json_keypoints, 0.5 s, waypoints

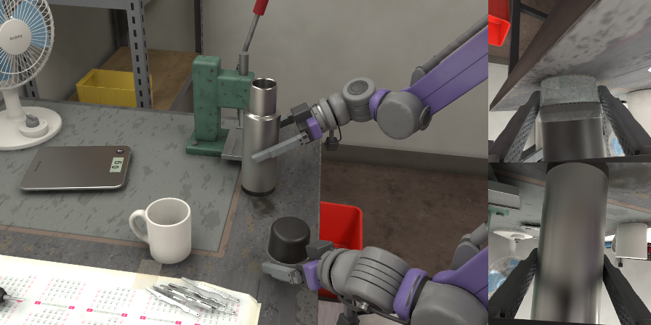R 608 -419 859, 86 30 -42, -33 95 0, 74. L 504 -195 771, 54 -62 -57, 76 65 0, 74. Camera 481 435 1398, 14 -82 -56, -98 -19 3
{"right": {"points": [504.9, -454.5, 909.9, 623.1, -463.2, 859.4, 592.5, -374.8, 859.1]}, "left": {"points": [440.0, -120.3, 839.8, 540.0, -164.0, 771.3, 468.9, -225.5, 771.2]}}

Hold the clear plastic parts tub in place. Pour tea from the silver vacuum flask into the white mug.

{"right": {"points": [504.9, -454.4, 909.9, 621.4, -458.5, 859.4, 594.1, -379.5, 859.1]}, "left": {"points": [440.0, -120.4, 839.9, 538.3, -165.5, 771.3, 470.6, -224.0, 771.2]}}
